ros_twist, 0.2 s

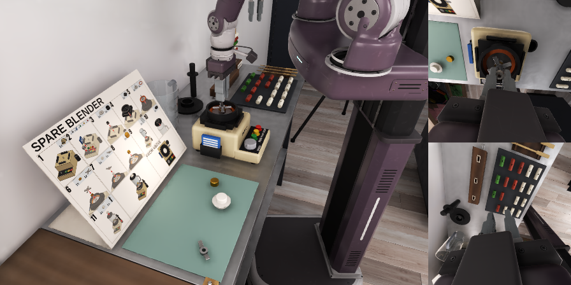R 212 -473 313, 0 0 -100, -99 -12 0, 22. L 342 -56 184, -1 1 -100, -43 -90 -1, 16. Base. Camera 348 817 632, 2 -81 -58, -100 -2 -1

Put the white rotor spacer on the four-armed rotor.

right_twist: {linear: {x: 0.000, y: 0.000, z: 0.000}, angular: {x: 0.00, y: 0.00, z: 0.00}}
right_gripper: {position: 0.022}
left_twist: {linear: {x: 0.000, y: 0.000, z: -0.029}, angular: {x: 0.00, y: 0.00, z: 0.00}}
left_gripper: {position: 0.000}
cmd_vel: {linear: {x: 0.000, y: 0.000}, angular: {z: 0.00}}
